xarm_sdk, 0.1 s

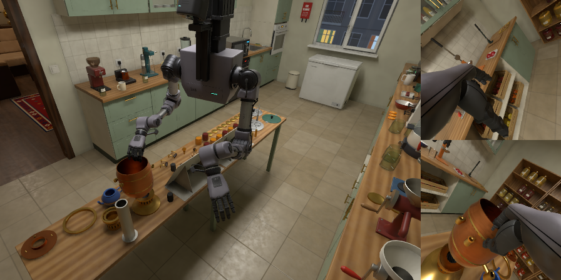R 354 -266 299, 35 12 -93, 87 32 37, 0, tips 16 34 125, 21 51 125, 5 46 122, -11 49 122, -33 73 110. L 538 287 381, 4 25 -97, -83 -53 -17, 96, tips 15 12 123, 26 -105 124, 5 -106 125, -16 -106 122, -40 -102 103. Base. Camera 1115 487 1117, -77 -33 -55, -41 91 4
right.set_servo_cartesian([353.8, -265.6, 299.1, 158.3, 0.4, 110.0])
right.set_gripper_position(0)
right.move_thumb(16.3, 33.7, 124.8)
right.move_index(20.8, 51.0, 125.0)
right.move_middle(5.0, 46.2, 121.6)
right.move_ring(-10.9, 48.8, 122.1)
right.move_little(-33.4, 72.6, 109.6)
left.set_servo_cartesian([538.1, 286.8, 380.8, -170.0, 11.0, -55.4])
left.set_gripper_position(850)
left.move_thumb(15.0, 12.0, 123.1)
left.move_index(25.9, -105.4, 124.4)
left.move_middle(5.0, -106.2, 125.3)
left.move_ring(-16.1, -106.3, 121.7)
left.move_little(-39.7, -102.0, 103.2)
base.move(0.0, 0.0, 0.0)

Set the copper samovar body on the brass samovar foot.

right.set_servo_cartesian([331.3, -254.6, 296.4, 155.5, 0.6, 110.5])
right.move_thumb(22.3, 79.7, 97.8)
right.move_index(18.6, 27.7, 112.5)
right.move_middle(5.0, 43.4, 119.8)
right.move_ring(-9.9, 42.2, 119.1)
right.move_little(-33.4, 70.6, 109.6)
left.set_servo_cartesian([539.2, 285.9, 381.3, -169.9, 10.8, -55.4])
base.move(-0.1, 0.1, 0.0)
